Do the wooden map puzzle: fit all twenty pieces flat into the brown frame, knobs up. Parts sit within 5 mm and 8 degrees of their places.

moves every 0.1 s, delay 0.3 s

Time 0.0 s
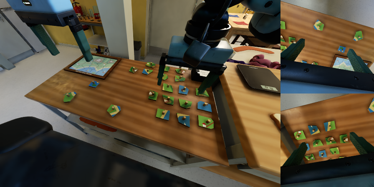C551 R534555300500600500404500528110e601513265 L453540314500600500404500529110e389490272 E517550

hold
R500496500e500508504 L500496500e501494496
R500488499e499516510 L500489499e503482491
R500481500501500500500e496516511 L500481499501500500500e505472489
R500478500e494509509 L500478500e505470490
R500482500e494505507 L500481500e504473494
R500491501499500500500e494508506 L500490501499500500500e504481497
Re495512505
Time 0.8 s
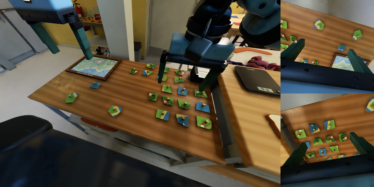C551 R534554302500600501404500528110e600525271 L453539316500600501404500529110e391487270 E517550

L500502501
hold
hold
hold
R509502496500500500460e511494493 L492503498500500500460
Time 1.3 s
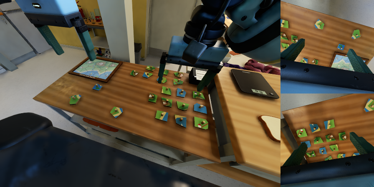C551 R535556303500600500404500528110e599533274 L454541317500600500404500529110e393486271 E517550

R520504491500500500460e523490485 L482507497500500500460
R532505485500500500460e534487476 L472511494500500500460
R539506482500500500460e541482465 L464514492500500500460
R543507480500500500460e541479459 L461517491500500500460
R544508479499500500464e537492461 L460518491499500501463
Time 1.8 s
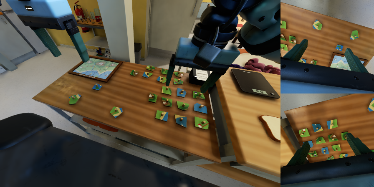C551 R543558300500600500404500528080e608529268 L447543316500600500404500529082e386490268 E517550

R543506480500500500500 L461515492500500501500
R544509480 L461517492
R544508480 L460517492
R541507481 L462516492
R527504488 L474511495
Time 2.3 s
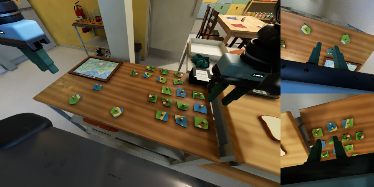C551 R566562289500600500404500528030e628527247 L426552311500600500404500529030e368511261 E517550

R514502494 L486506497
R508502497 L492503499
R507502497e503499492 L494502499e499506499
R507501497 L493502499e498496492
R507500496 L492502498e497493488
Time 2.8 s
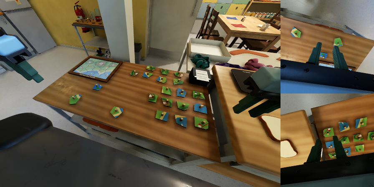C551 R580564283500600500404500528030e636531235 L414558308500600500404500529030e362536262 E517550

R507501497 L492503498e497489485
R508502497 L493503498
R508501497 L494503498
R507501497 L494503498
R507501497 L493502499
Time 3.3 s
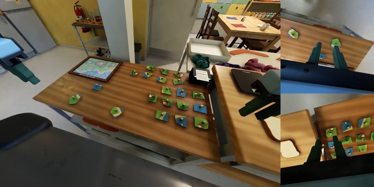C551 R584565281500600500404500528030e638531231 L410559308499600500404499529030e360532256 E517550

R509501495 L491503499
R522504490 L480508496
R537507483 L468514493
R543508479 L462516490500499499500
R542507480 L462516491
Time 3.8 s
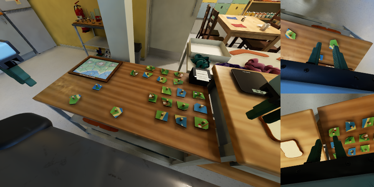C551 R590566278500600500404500528030e640533224 L405562306499600500404499529030e360525246 E517550

R534506485 L469513494
R525504490 L478509496
R513502495 L488505498
R504501498
hold
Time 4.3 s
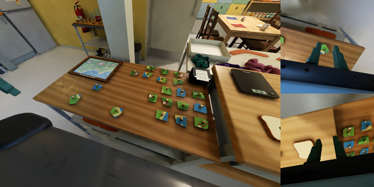C551 R610569269500600500404500528030e644539205 L387569303501600500404501528030e361520230 E517550

hold
hold
L508502502500498501500
L517506505499494501500
L530511509498490501500
L542515512498486501500
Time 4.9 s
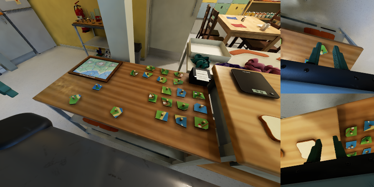C551 R611570269500600500404500528030e644539204 L388570303500600500404500527030e361520230 E517550

L550519513497484500500e498527551
L553520514496483500500
R500500500 L551519514497483500500
L546517512497484500500
L545517512497485499500e524557554
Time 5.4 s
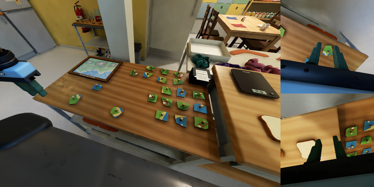C551 R611570269500600500404500528030e644539204 L410578309499600495400499502030e360531254 E517550

L551519514497483499500e532542552
L557520515497482499500e535525549
L559521516497481499500e535513544
L558521516497481499500e536510539
L558521516497480498500e540515535
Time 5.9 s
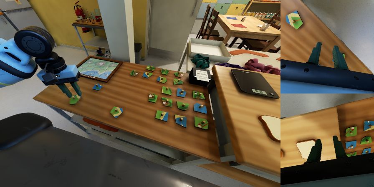C551 R611570269500600500404500528030e644539204 L437588316503599489404499471030e373557284 E517550

L559522516497480498500e542519531
L559522516497481498500
L559521516498481497500
L559520516498480497500
L558518516498480497500
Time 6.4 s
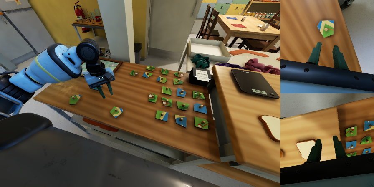C551 R611570269500600500404500528030e644539204 L469599325509598485420498440030e396565303 E517550

L560510517498480496500
L562503517499481496500
L562501517499481496500
L561501518499480496500
L561500518499480496500e551495505
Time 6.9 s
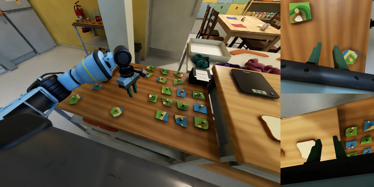C551 R611570269500600500404500528030e644539204 L502606334519597487447499415030e422572312 E517550

L561500518499481496500e553496501
L561500518500481496500
L558501517500481496500
L550500516500483496500
L539501513500487497500
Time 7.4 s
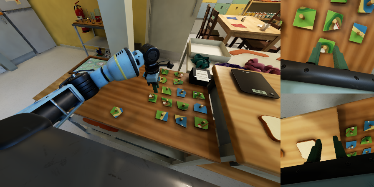C551 R611570269500600500404500528030e644539204 L535606343529596493479499402030e452570314 E517550

L527501510501491497500
L516501507501494498500
hold
L501500502500499499500
hold
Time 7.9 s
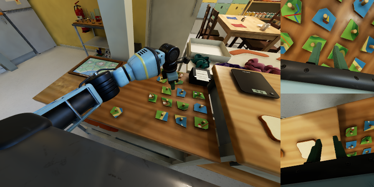C551 R611570269500600500404500528030e644539204 L554606349533594500501500400030e470566310 E517550

hold
L500500500 B500501498
B501504490
B502510476
B502517462
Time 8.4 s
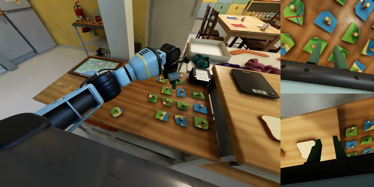C551 R611570269500600500404500528030e644539204 L555606349534594500502500400030e470566310 E517550

B503523449
B505527439
B506530432
B506531428
B506531428
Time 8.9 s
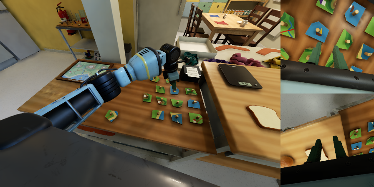C551 R611570269500600500404500528030e644539204 L555606349534594500501500400030e470566310 E517550

B506529431
B505527437
B504523447
B503518459
B502511473
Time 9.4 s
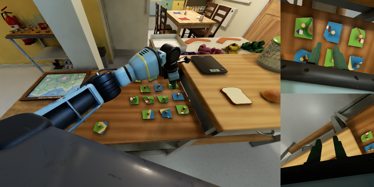C551 R611570269500600500404500528030e645539204 L555606349534594500501499400030e471566310 E517550

B501505487
hold
hold
hold
hold
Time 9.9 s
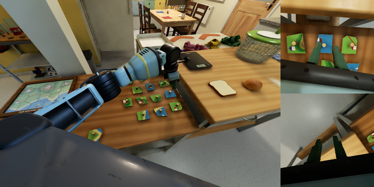C551 R611570269500600500404500528030e644539204 L555606349534594500502500400030e470566310 E517550

E505498
E526492
E559482
E591471
E612464
E614464
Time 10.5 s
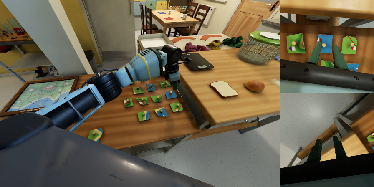C550 R613570263500600500406500534030e643539196 L561606346534594498496500400030e475566312 E520549

E598469
E565480
hold
hold
hold
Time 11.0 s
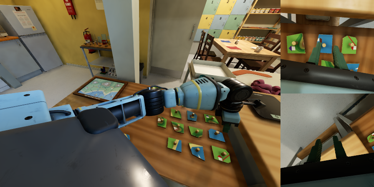C540 R614574200500600500437500578030e605543127 L613610298528594481444500417030e522570314 E551539

hold
hold
hold
L501511501
L502521503
L501523503
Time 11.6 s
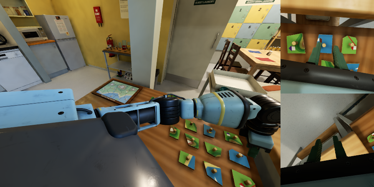C538 R611574191500600500443500582030e597544120 L618610289527594479438500421030e528570312 E556538

L501517502
L501510501
hold
L500500500
hold
